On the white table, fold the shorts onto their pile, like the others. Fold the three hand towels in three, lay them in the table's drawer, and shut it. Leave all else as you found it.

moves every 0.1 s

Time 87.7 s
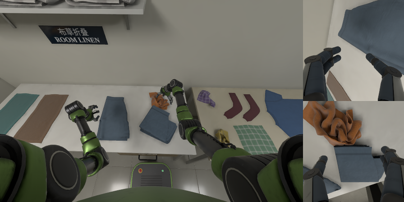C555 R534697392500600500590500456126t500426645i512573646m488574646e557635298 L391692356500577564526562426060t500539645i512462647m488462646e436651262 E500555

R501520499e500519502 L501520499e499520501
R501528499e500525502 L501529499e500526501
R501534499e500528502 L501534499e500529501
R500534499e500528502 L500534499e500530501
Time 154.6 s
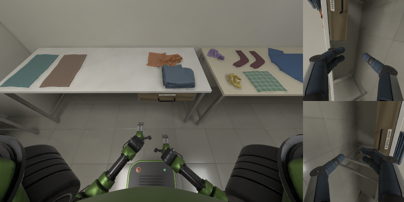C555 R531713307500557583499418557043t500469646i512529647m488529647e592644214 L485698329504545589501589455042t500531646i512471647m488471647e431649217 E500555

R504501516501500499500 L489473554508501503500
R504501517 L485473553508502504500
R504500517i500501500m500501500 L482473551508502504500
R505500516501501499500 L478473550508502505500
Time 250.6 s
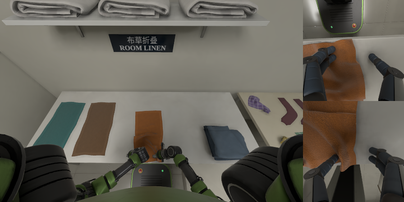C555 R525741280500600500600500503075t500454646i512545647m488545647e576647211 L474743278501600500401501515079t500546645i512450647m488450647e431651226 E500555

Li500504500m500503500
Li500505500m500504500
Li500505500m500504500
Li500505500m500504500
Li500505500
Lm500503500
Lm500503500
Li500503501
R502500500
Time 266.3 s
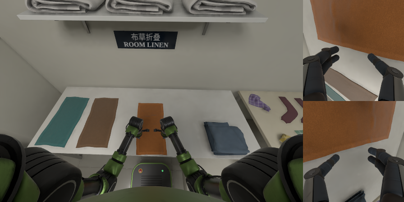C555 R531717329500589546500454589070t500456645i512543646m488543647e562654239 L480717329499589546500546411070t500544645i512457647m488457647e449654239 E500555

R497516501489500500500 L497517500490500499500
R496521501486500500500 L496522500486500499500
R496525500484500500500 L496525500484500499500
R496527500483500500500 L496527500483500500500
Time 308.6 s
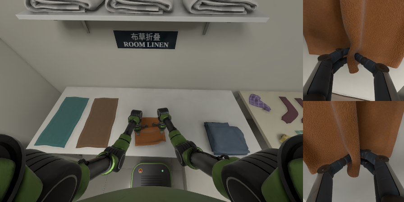C555 R527737337500599514499486599005t500490642i512511645m488512645e552650269 L477737333500599513500513401003t500509642i512488645m488489645e456652263 E500555

R500471495516500500500 L500471500516500500500
R500472496516500500500m500480491 L500472501516500500500
R500473496516500500500 L500472502517500500500
R501474496516500500500 L500474501516500500500i500521490
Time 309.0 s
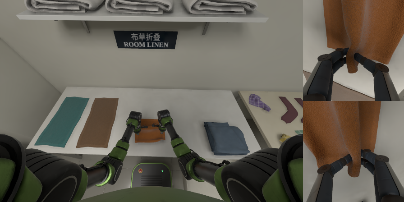C555 R527728337500595530500470595004t500491641i512512645m488512645e556653257 L477728334500595530500530405003t500508642i512487645m488488645e453654252 E500555

R500477495514500500500t500521488 L500477501514500500500
R500481495512500500500 L500482500511500500500
R500486497509500500500 L500486501509500500500
R500491498
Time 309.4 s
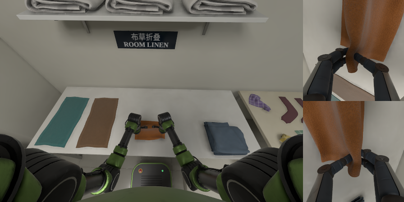C555 R527721336500590543500457590004t500491641i512512645m488512645e559654248 L476721335500590543500543410003t500508641i512487646m488488645e451654245 E500555

L500495500
hold
L500499499
hold
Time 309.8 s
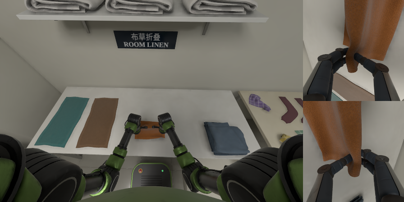C555 R527720336500589545499455589004t500491641i512512645m488512645e559654247 L476720335500589545500545411003t500508641i512487646m488488645e451654243 E500555

hold
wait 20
R500496499502500500500 L500495499502500500500
R500491498504500500500 L500491499504500500500
R500484498506500500500 L500484499506500500500
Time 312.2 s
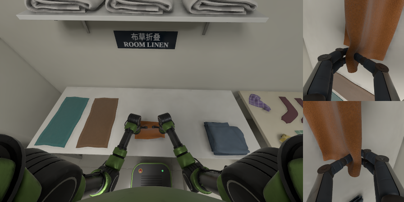C555 R527719336500589546499454589004t500491641i512512645m488512645e559654246 L477719335500589546500546411003t500508641i512487646m488488645e451654242 E500555

R500478497508500500500 L500478499508500500500
R501471497510500500500m500479490 L500471499510500499500
R500467497512500500500 L500466499512500499500
R500464497513500500500 L499464499513500500500
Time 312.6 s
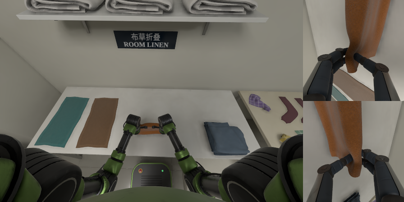C555 R527712336500584554499446584004t500491641i512512645m488512646e561654241 L477712335500584554501554416003t500508641i512487646m488488645e449654238 E500555

R500463497513500500500 L500463499513500500500
R500462497512500500500 L500463498512500500500
R500462498510500500500t500520489 L500462498510500500500
R500465499509500500500 L500465498509500500500
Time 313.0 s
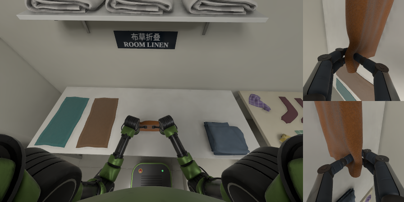C555 R527700336500576565499435576004t500492641i512512645m488513646e564654235 L476700335500576565500565424003t500507641i512487646m488488645e447654232 E500555

R500469499508500500500 L500468499508500500500
R501475499506500500500 L500475498506500500500
R501481498505500500500 L500481499505499500500
R500487498 L500488499
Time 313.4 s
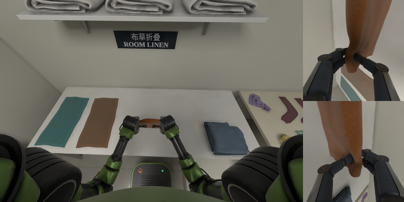C555 R527691336499572570500430572004t500492641i512512646m488513646e565654233 L476691335500572570501570428003t500507641i512487646m488488645e446653230 E500555

Ri500479490
R500497499 L500497499501500500500
Lm500521490
hold
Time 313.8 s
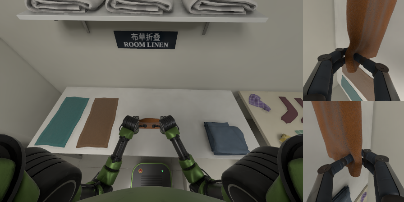C555 R527690336499571571500429571004t500492641i512513646m488513646e566654233 L476690336500571571501571429003t500507641i512487646m488487646e446653229 E500555

hold
hold
hold
L499499498
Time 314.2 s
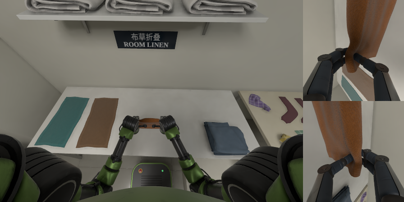C555 R527690336499571571500429571004t500492641i512513646m488513646e566654233 L477690336500570571501571430003t500507641i512487646m488487646e446653229 E500555

hold
hold
L500499498
hold
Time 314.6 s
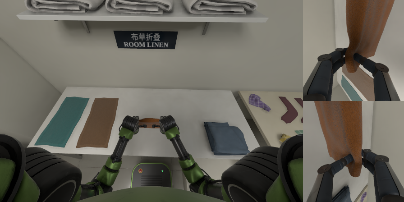C555 R527690336499571571500429571004t500492641i512513646m488513646e566654233 L476690335500570571501571430003t500507641i512487646m488487646e446653229 E500555

hold
hold
hold
hold
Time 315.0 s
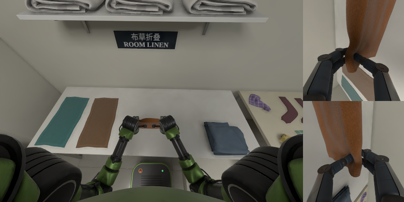C555 R527690336499571571500429571004t500492641i512513646m488513646e566654233 L476690335500570571501571430003t500507641i512487646m488487646e445653229 E500555

hold
hold
hold
hold
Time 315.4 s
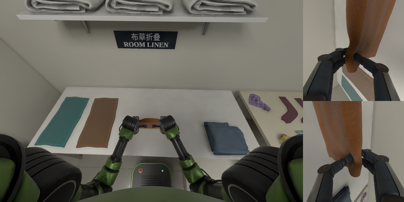C555 R527690336499571571500429571004t500492641i512513646m488513646e566654233 L476690335500570571501571430003t500507641i512487646m488487646e445653229 E500555

hold
hold
B494498500
B483494500
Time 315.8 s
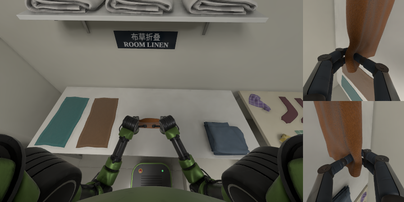C555 R527690335499571571499429571004t500492641i512513646m488513646e566654232 L476690335500571571501571429003t500507641i512487646m488487646e446653228 E500555

B470489500
B460486501
B450482501
B443480500
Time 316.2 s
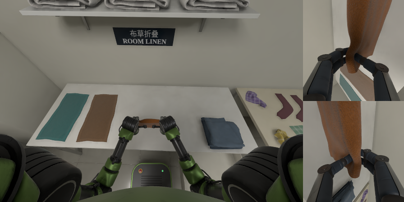C555 R528690334499571571499429571004t500492641i512513646m488513646e567654230 L477690334500570571501571430003t500507641i512487646m488487646e446653227 E500555

B439478500
B438478501
B438478501
B441479500
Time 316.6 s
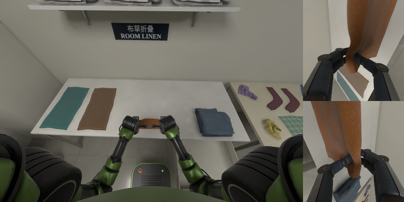C555 R527690336499571571500429571004t500492641i512513646m488513646e565654233 L476690336500570571501571430003t500507641i512487646m488487646e445653229 E500555

B447481500
B456484501
B466488501
B477492500
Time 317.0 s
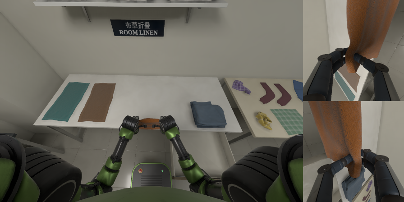C555 R527689337499570571500429570004t500492640i512513646m488513646e565654235 L476689336500570571501571430003t500507641i512487646m488487646e445653231 E500555

L498502504 B489496500
B497496500
B499491500
B497482500
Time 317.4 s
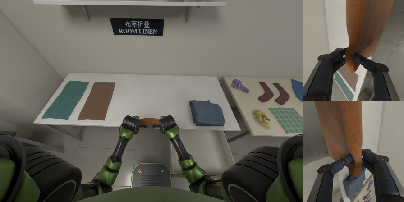C555 R528690336500571571499429571004t500492641i512513646m488513646e567654233 L477690335500570571501571430003t500507641i512487646m488487646e447653229 E500555

B494473500
B492464500
B491457500
B490451501
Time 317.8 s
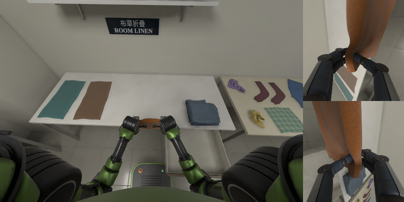C555 R528690336500570571500429570004t500492641i512513646m488513646e567654232 L477689335500570571501571430003t500507641i512487646m488487646e446653229 E500555

B489445501
B489440501
B488436500
B487434500
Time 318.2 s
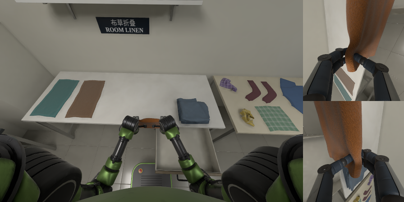C555 R528690336500571571499429571004t500492641i512513646m488513646e566654232 L477690335500570571501571430003t500507641i512487646m488487646e446653229 E500555

B486431501
B487430501
B486430501
B487432500
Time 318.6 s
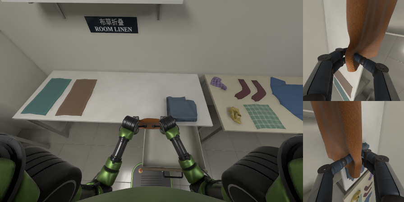C555 R527690336499570571500429570004t500492641i512513646m488513646e565654233 L476690335500570571501571430003t500507641i512487646m488487646e445653229 E500555

B487434501
B488437501
B488441501
B490447500
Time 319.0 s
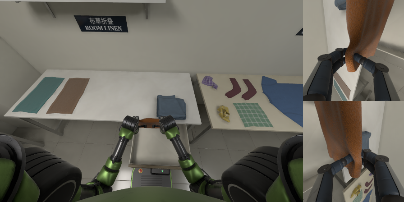C555 R527690336499571571500429571004t500492641i512513646m488513646e565654233 L476690335500570571501571430003t500507641i512487646m488487646e445653229 E500555

B491453500
B492459500
B493466500
B495475500
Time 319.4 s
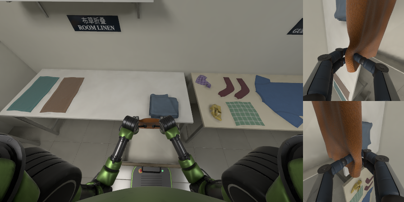C555 R527690336499570571500429570004t500492641i512513646m488513646e564654233 L476690335500570571501571430003t500507641i512487646m488487646e444653229 E500555

B497484500
B498492500
hold
hold
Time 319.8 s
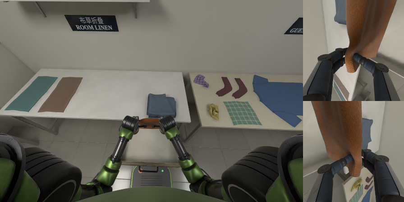C555 R527690336499571571500429571004t500492641i512513646m488513646e565654233 L476690335500570571501571430003t500507641i512487646m488487646e444653229 E500555

hold
hold
hold
hold
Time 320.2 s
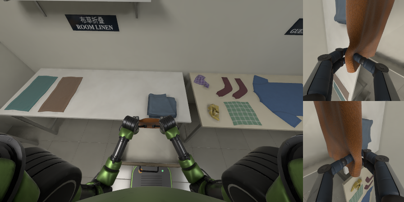C555 R527690336499571571500429571004t500492641i512513646m488513646e566654233 L477690335500570571501571430003t500507641i512487646m488487646e446653229 E500555

hold
hold
hold
hold
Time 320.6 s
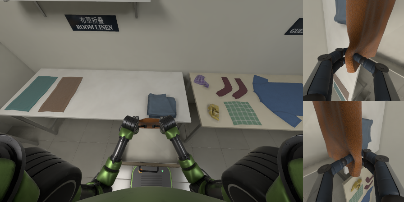C555 R527690336499571571500429571004t500492641i512513646m488513646e566654233 L476690335500570571501571430003t500507641i512487646m488487646e445653229 E500555

hold
hold
hold
hold
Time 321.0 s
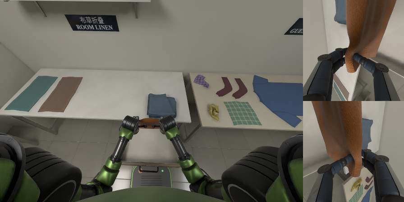C555 R527690336499571571500429571004t500492641i512513646m488513646e566654233 L476690335500570571501571430003t500507641i512487646m488487646e445653229 E500555

R502503499 L502503500
R504508500500501500500 L504508501
R507516501499501500500 L507516504499501500500
R509522503499502500500 L509523506499502500500
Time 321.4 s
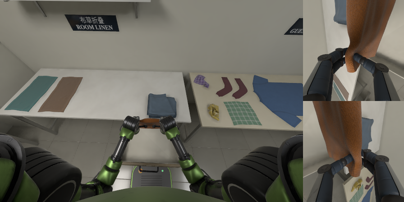C555 R528692336500571571500429571004t500492641i512513646m488513646e566654233 L477692336500571571501571429003t500507641i512487646m488487646e446653230 E500555

R511530504499502500500 L511529509498502500500
R512534506498502500500 L512534511498503500500
R511538507498503500500 L511537512498503501500
R509539509498503500500 L509539513498503501500
